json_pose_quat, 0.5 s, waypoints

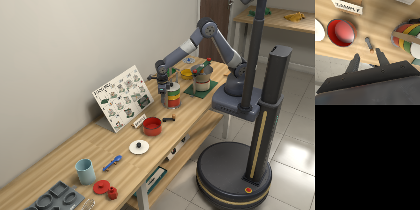R 393 368 185, 0 -1 -100, 51 -86 1, 50. Base. Camera -469 1530 1182, 50 -64 -59, -81 -58 -5
{"arm": {"position": [0.393, 0.368, 0.185], "rotation": [0.004, 0.964, 0.264, -0.002], "gripper": 0.050}, "base": [0.000, 0.000, 0.000]}

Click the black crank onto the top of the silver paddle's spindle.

{"arm": {"position": [0.392, 0.366, 0.021], "rotation": [0.000, 0.946, 0.323, 0.001]}}
